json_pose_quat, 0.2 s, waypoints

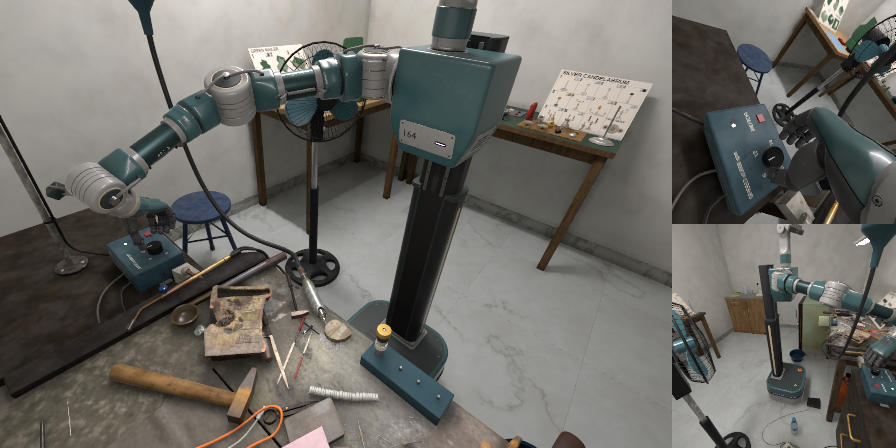R 586 -398 866, -1 -2 -100, -78 -63 2, 45, tips 15 17 125, 21 76 125, 4 77 126, -12 77 121, -28 79 109. Base. Camera 765 334 1371, -62 -53 -58, -68 74 5
{"arm": {"position": [0.586, -0.398, 0.866], "rotation": [0.009, 0.903, -0.430, 0.000], "gripper": 0.045, "thumb": [0.015, 0.017, 0.125], "index": [0.021, 0.076, 0.125], "middle": [0.004, 0.077, 0.126], "ring": [-0.012, 0.077, 0.121], "little": [-0.028, 0.079, 0.109]}, "base": [0.000, 0.000, 0.000]}

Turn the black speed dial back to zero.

{"arm": {"position": [0.585, -0.397, 0.867]}}
